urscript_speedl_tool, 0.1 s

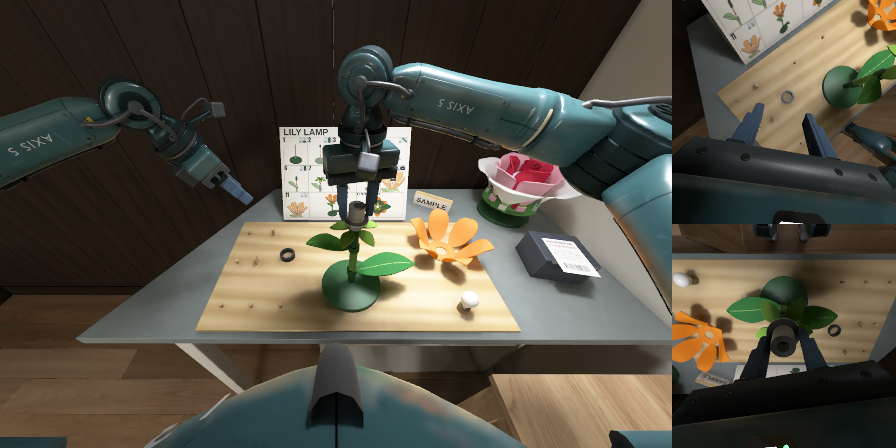R 38 260 327, 0 100 -1, -97 0 -23, 40. L -205 267 400, 37 88 29, 63 -1 -77, 55. Base. Head 0 42. Camera 512, 0 67 74, 100 0 0

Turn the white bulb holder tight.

speedl(in_tool([0.000, 0.000, 0.000, 0.00, 0.00, -0.02]), a=5) # right
rq_move(162) # right
speedl(in_tool([0.000, 0.000, 0.000, 0.00, 0.00, 0.00]), a=5) # left
rq_move(128) # left
set_base([0.000, 0.000, 0.00])
set_head([0.00, 0.00])
